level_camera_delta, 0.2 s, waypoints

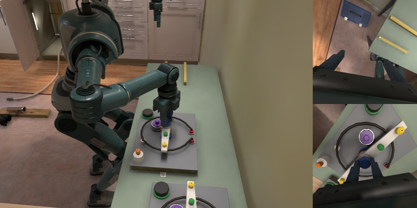R 38 621 738, 0 100 0, 60 0 80, 29. L 4 490 1519, 0 100 0, 15 0 -99, 110. Base. Camera 741, 0 59 81, 100 0 0

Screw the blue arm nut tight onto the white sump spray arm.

R500500501500560500494 L500500500 B500500500
